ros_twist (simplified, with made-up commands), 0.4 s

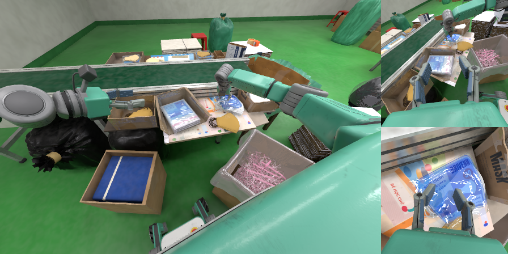R 635 -522 718, 19 -37 -91, -75 -65 10, 41. L 489 -14 982, 31 -87 -38, -94 -34 0, 61. Base. Head -25 50. Camera 114 -35 1233, 58 -27 -77, -42 -91 0

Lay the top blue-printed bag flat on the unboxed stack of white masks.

right_twist: {linear: {x: 0.003, y: 0.000, z: -0.042}, angular: {x: -0.06, y: 0.06, z: -0.01}}
right_gripper: {position: 0.041}
left_twist: {linear: {x: 0.000, y: 0.000, z: 0.000}, angular: {x: 0.00, y: 0.00, z: 0.00}}
left_gripper: {position: 0.061}
cmd_vel: {linear: {x: 0.000, y: 0.000}, angular: {z: 0.000}}
head: {pan: 0.00, tilt: 0.00}
